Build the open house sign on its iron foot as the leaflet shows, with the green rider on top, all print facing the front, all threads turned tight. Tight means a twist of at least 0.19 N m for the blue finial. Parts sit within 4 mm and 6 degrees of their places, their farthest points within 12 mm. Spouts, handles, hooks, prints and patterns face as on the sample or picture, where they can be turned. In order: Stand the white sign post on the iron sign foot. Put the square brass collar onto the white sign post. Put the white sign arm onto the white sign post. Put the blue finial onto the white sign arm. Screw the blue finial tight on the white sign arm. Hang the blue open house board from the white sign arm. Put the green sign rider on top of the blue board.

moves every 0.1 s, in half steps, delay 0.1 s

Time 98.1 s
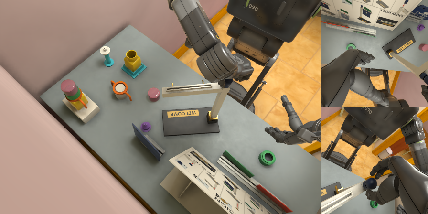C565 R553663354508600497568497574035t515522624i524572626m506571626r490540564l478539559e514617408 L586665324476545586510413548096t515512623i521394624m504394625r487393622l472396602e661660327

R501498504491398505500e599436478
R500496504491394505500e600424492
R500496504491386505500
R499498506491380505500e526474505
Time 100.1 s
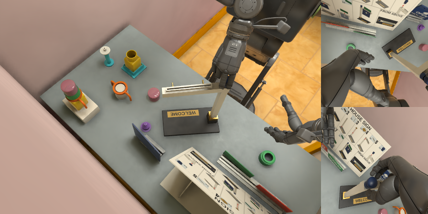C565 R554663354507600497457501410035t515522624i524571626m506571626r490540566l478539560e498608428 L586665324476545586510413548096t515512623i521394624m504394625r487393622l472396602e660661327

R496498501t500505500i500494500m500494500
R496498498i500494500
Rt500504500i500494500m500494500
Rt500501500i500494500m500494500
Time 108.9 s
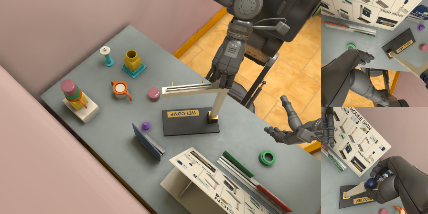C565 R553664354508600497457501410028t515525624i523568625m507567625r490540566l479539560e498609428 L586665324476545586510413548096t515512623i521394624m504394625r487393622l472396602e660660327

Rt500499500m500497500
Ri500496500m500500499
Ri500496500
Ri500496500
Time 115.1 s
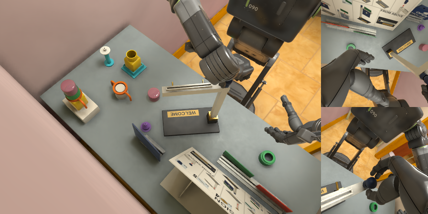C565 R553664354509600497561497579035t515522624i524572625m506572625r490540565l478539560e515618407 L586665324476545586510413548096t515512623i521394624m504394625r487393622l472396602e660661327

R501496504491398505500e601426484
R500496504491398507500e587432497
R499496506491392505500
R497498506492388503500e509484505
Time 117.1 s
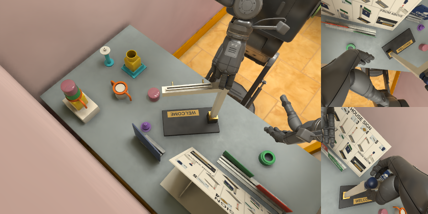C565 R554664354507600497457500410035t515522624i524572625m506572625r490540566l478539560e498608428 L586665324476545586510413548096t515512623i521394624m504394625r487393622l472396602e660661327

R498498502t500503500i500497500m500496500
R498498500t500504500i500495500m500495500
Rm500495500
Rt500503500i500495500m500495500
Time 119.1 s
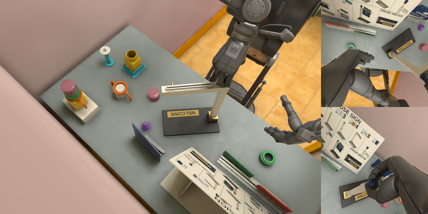C565 R554664354508600497430504429021t514526624i524560625m506564625r491540558l479540553e505605422 L586665324476545586510413548096t515512623i521394624m504394625r487393622l472396602e660661327

R500498504506576499500t503518495r499501499
R500498504506576499500t503521495i499490497m500490497r499501499l500501499
R500498504506576499500t503521494
R501498504506570497500m500490496r500501499e554488470
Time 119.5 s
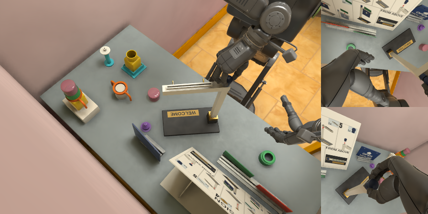C565 R554664354507600498404506473020t514526624i524559625m506564625r490541557l479542551e516603414 L586665324476545586510413548096t515512623i521394624m504394625r487393622l472396602e660661326

R501498504504552499500t504522493r500502499
R500498504502536498500
R500498504502528498500e510514483
R498498504502526498500
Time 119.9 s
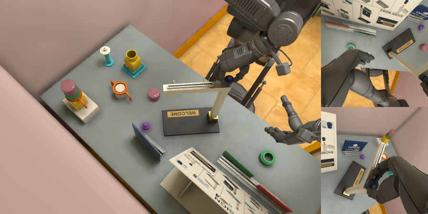C565 R554664354507600498400508503020t514526624i524559625m506564625r490543556l478542551e522602411 L586665324476545586510413548096t515512623i521394624m504394625r487393622l472396602e660661326

R500498504502526498500
R500498502502530498500
R502498502502548498500
R500498504504564499500
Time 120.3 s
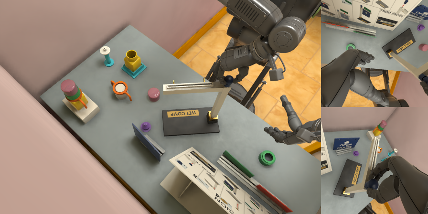C565 R554664354508600498402508520020t514526624i524559625m506564625r490543556l478542551e524603409 L586665324476545586510413548096t515512623i521394624m504394625r487393622l472396602e660661327

R500498504506574497500
R500498504506576497500e531512480
R500498504504578497500e534500486
R500498504504576499500e535494490
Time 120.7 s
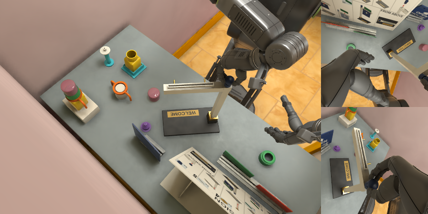C565 R554664354507600498424507565020t514526624i524559625m506564625r490543556l478542551e529606405 L586665324476545586510413548096t515512623i521394624m504394625r487393622l472396602e660661327

R500498504504576497500e529496490
R500498502504576497500t504523493m499489496e521500491
R500498502504576497500
R500498504504576497500
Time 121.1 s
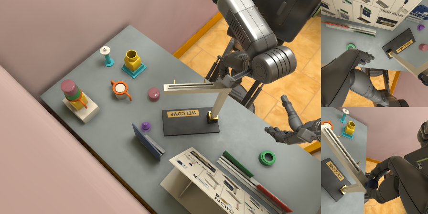C565 R554664354507600497472505596020t515526624i524559625m506563625r490543556l478542551e535606403 L586665324476545586510413548096t515512623i521394624m504394625r487393622l472396602e660660327

R500498504506576497500
R500498504504576497500e460532499
R500498504504574497500e443544503
R500498504504576497500e432548510
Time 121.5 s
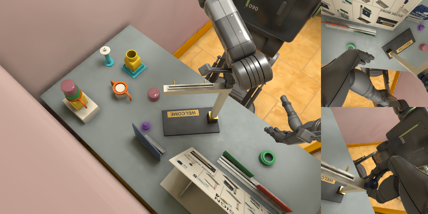C565 R554664354508600497523501597020t515526624i524559625m506563625r490543556l478542551e527612403 L586665324476545586510413548096t515512623i521394624m504394625r487393622l472396602e660661327

R498498504506576497500e436540514
R500498504506576499500
R500498504506578499500e440512533
R501498504504578499500
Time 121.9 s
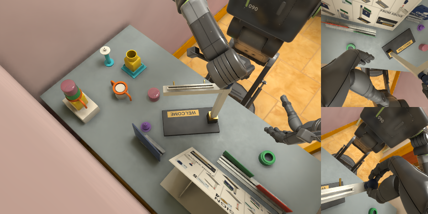C565 R554664354507600498568497573020t514526624i524559625m506564625r490543556l478542551e515616407 L586665324476545586510413548096t515512623i521394624m504394625r487393622l472396602e660661327

R500498504504578497500
R500498504504576497500
R500498504504576497500t507523493m500488494
R500498504504578497500
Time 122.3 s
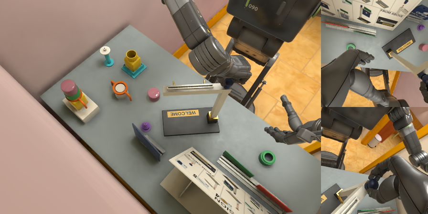C565 R554664354507600498593494536020t512527624i524558625m506564626r490543556l478542551e506615414 L586665324476545586510413548096t515512623i521394624m504394625r487393622l472396602e660661327

R500498504504578497500
R500498504506578497500
R498498502506578497500t512522493m499486494
R500498504500500500500
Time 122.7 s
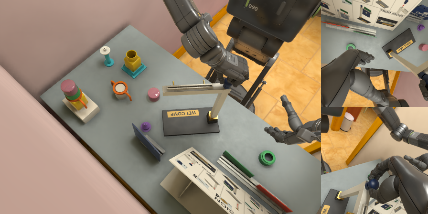C565 R554664354508600498597492479019t508528623i524557625m507566626r490543556l478542551e498609428 L586665324476545586510413548096t515512623i521394624m504394625r487393622l472396602e660661327

Rt516522493m499485493
hold
hold
R500498504i497490496
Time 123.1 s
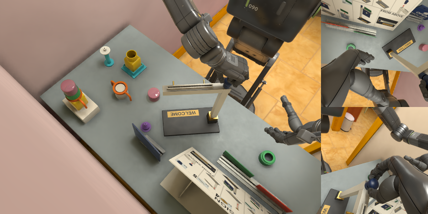C565 R554664354508600498599492492020t512527624i525559625m507565625r490543556l478542551e498611426 L586665324476545586510413548096t515512623i521394624m504394625r487393622l472396602e660661327

hold
Rt513522493
R500498502500500500500t508513497i498494498m499491497
R500498502500496500500t501502500i500499500m500498500
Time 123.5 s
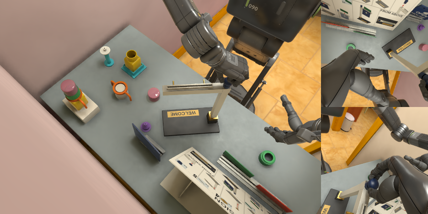C565 R554664355507600498599492492020t512527624i524559625m507565625r490543556l478542551e498611426 L586665324476545586510413548096t515512623i521394624m504394625r487393622l472396602e660661327

R500498502498494500500t500499500i500501500m500501500
R500498504498492500500t500499500i500501500m500501500
R500498504498492500500t501499500i500502500m500502500
Rt501498500i500503500m500502500
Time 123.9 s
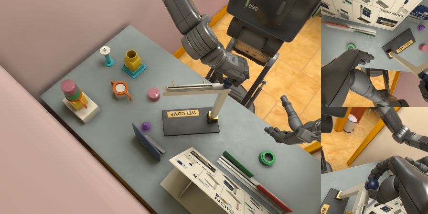C565 R554664354507600498600493497024t511525624i524560625m507567626r490543556l478542551e499612425 L586665324476545586510413548096t515512623i521394624m504394625r487393622l472396602e660661327

Rt502493500i500511500m500507500r500499502l500499501
R500498504t502495500i500512500m499505499r500497503l501497503
Rt502498500i499508500m499503499r500498506l500498505
R500498504500498500500t502501500r500499504l500499503
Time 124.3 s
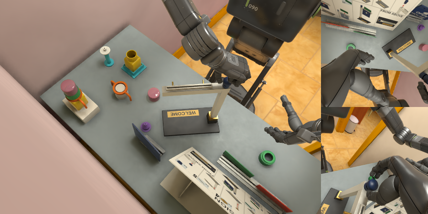C565 R554664354508600497600492499038t513520624i524571625m507573625r490540559l479540553e499612424 L586665324476545586510413548096t515512623i521394624m504394625r487393622l472396602e660661327

R500498504498478500500r500500503l500500502
R500498502496452501500r500500502l501500502
R500498502496438501500r500500502
R500500502496436501500r500500502
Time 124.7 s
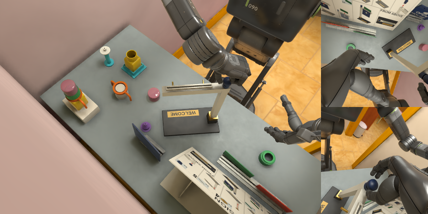C565 R554664354508600497598493519037t515521624i524572625m506573625r490540563l479539557e501614421 L586665324476545586510413548096t515512623i521394624m504394625r487393622l472396602e660661327

R500498504496438501500r500500502l500500502
R500498504496440501500r500500502
R500498504498458502500l500500502
hold
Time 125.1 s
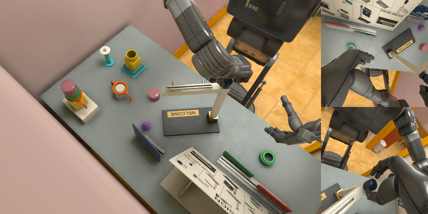C565 R554664354508600498581495558037t515521624i524572625m506573625r490540566l479539559e510618411 L586665324476545586510413548096t515512623i521394624m504394625r487393622l472396602e660661327

hold
hold
R498498500
R498498498
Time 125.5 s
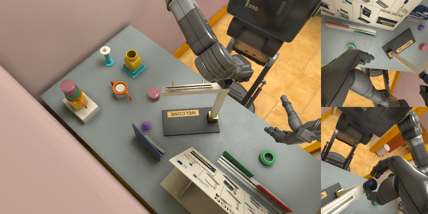C565 R554664354508600498580495560037t515521624i524572625m506573625r490540566l479539560e510618410 L586665324476545586510413548096t515512623i521394624m504394625r487393622l472396602e660661327

R498498498
hold
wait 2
Rt500504500i500495500m500496500
hold
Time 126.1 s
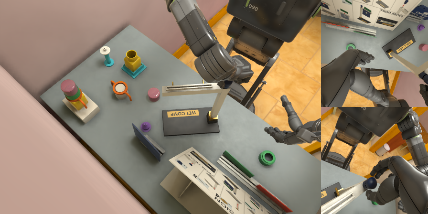C565 R554664353508600498580495560037t515521624i524572625m506573625r490540566l479539560e511618410 L586665324476545586510413548096t515512623i521394624m504394625r487393622l472396602e660661327

Rt500504500i500495500m500496500
Rt500504500i500495500m500496500
Ri500495500m500496500
Rt500499500i500497500m500496500
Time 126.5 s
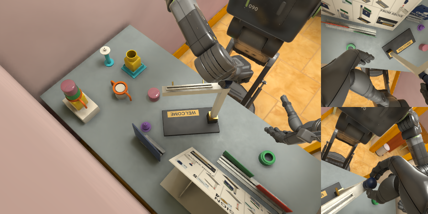C565 R554664353508600498580495560027t515525624i524566626m506568625r490540566l479539560e511618410 L586665324476545586510413548096t515512623i521394624m504394625r487393622l472396602e660661327

Ri500500499m500496500
Rm500496500
Rm500495500
Rt501506499i500497500m500498499
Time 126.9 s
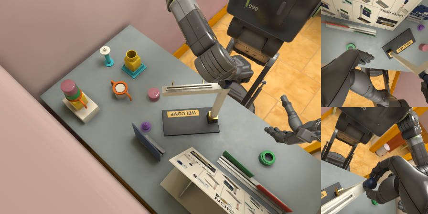C565 R554664353508600498580495560026t515523624i524565625m506563625r490540566l479539560e511618410 L586665324476545586510413548096t515512623i521394624m504394625r487393622l472396602e660661327

Rt501514497i499493499m500496498r500500498l500500498
Rt501516496i499493498m499495497r500500497l501500497
Rt501518496i499492498m499492497
Rt502520494i499490497m499491496r500500497l501501497
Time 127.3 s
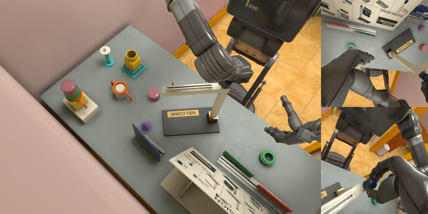C565 R554664353508600498580495560022t515526624i524564625m506562625r490540564l479539557e511618410 L586665324476545586510413548096t515512623i521394624m504394625r487393622l472396602e660661327

Rt502521494m500490496r500500497
R500498504500504500500t502522493i498488496m500489495l500500498
R500498504500510500500r500500497l500500498
R500498504500522500500l500500498
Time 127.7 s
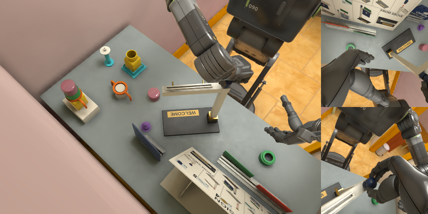C565 R554664353508600498582495558021t514527624i524564625m506562625r490540560l479540554e510618410 L586665324476545586510413548096t515512623i521394624m504394625r487393622l472396602e660661327

R500498504502532498500
R500498504502534498500t504523492i498487496m499488495r500501498l500501498e479488524
R500498504502532498500t506527491i497486496m499487494
R500498502502530500500t508530489i497486495m499485493
